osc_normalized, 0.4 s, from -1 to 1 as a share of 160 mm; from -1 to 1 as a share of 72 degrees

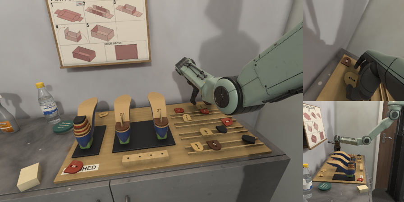R 671 -306 40, 13 -6 -99, -43 -90 0, 40, tips 20 16 140, 20 97 142, 8 52 89, -14 49 80. Base. Camera 144 282 423, 80 -41 -43, -47 -88 -5

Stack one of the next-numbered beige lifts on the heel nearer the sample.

[0.007, 0.006, -0.147, 0.000, 0.000, -0.008, 0.44, 0.007, 0.034, -0.052, 0.007, -0.029, -0.054, 0.000, 0.000, 0.000, 0.000, 0.000, 0.000, 0.000, 0.000, 0.000]
